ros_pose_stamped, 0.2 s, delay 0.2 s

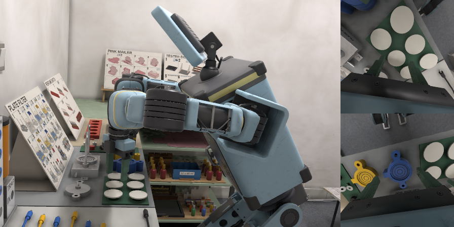R 408 -36 69, -1 0 -100, -1 100 0, 101. L 449 145 57, 0 0 -100, -61 79 0, 65. Base. Camera 467 1206 484, -16 -97 -20, -99 14 9
right_pose: {position: {x: 0.4076, y: -0.0360, z: 0.0687}, orientation: {x: 0.005, y: -1.000, z: -0.002, w: 0.005}}
right_gripper: {position: 0.1010}
left_pose: {position: {x: 0.4489, y: 0.1451, z: 0.0569}, orientation: {x: 0.322, y: -0.947, z: -0.001, w: 0.001}}
left_gripper: {position: 0.0647}
base: {forward: 0.0000, left: 0.0000, turn_left: 0.000}

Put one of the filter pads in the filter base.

right_pose: {position: {x: 0.4082, y: -0.0364, z: 0.0502}, orientation: {x: 0.005, y: -1.000, z: -0.002, w: 0.002}}
left_pose: {position: {x: 0.4505, y: 0.1453, z: 0.0411}, orientation: {x: 0.321, y: -0.947, z: -0.001, w: 0.000}}
base: {forward: 0.0000, left: 0.0001, turn_left: 0.000}
